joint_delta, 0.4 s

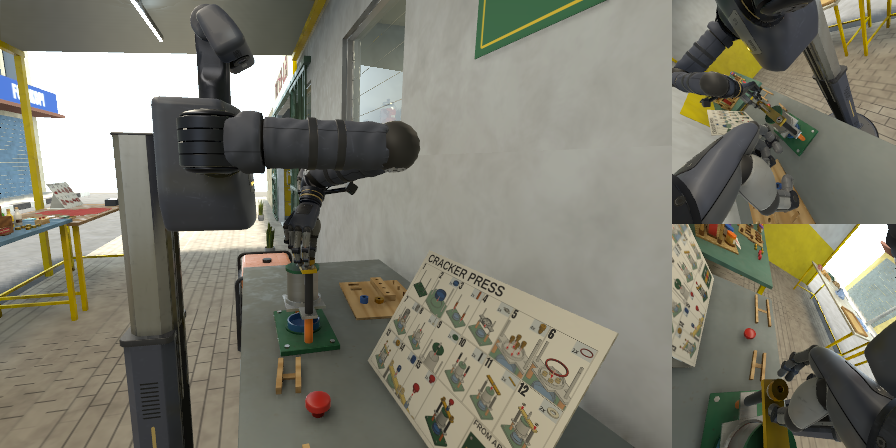R joints 91 6 -104 120 -67 101 52, 258 -52 235, 0 1 -100, -48 -88 -1, 41, tips 15 19 124, 24 74 126, 7 75 125, -10 41 65, -21 39 60. L joints 116 97 -108 124 128 -90 -77, 290 334 331, 0 0 -100, 30 95 0, 20, tips 16 -22 107, 17 -72 108, 6 -43 74, -10 -40 66, -21 -39 60. Torso joints 848. Base. Camera 162 -871 466, 20 97 -17, 98 -20 1

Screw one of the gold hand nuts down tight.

R516428483595355594250486t500506500i500490500m500492500r500500500l500500500 L502497502499503498504499t500500499i499500500m500500500r500500500l501500499 T497
